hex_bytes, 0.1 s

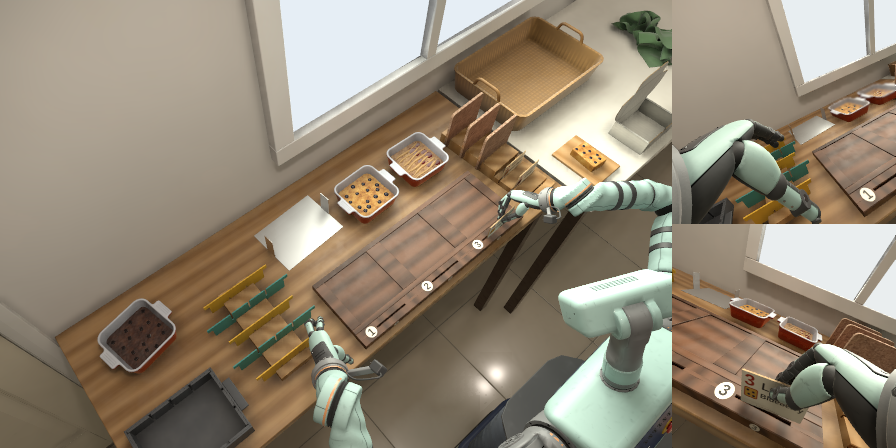R 432 1132 736, -38 90 -19, -58 -8 81, 0, tips 13 33 104, 18 43 106, 4 44 105. L -7 984 351, 25 88 41, 63 17 -75, 81, tips 13 10 103, 18 -89 104, 3 -89 105. Base. Camera 1217, 0 85 53, 100 0 0

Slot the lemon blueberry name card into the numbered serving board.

7F980B811800800800FF0800800800800800800800800800800800800800800800000800800800800800800800800800800800800
